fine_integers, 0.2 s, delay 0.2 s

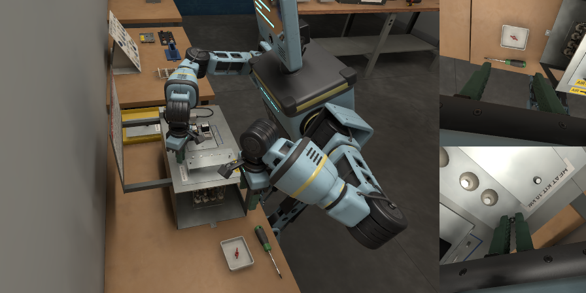R 505 62 976, -1 0 -100, 59 81 0, 10. L 369 364 1093, 0 -1 -100, -1 -100 1, 64. Base. Camera 618 822 1715, -24 -71 -66, -96 27 6
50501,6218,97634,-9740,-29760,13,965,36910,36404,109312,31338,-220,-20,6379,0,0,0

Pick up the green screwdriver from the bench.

50606,6130,97631,-22542,-21817,110,0,36949,36401,109358,31339,-220,-11,6379,15,2,0
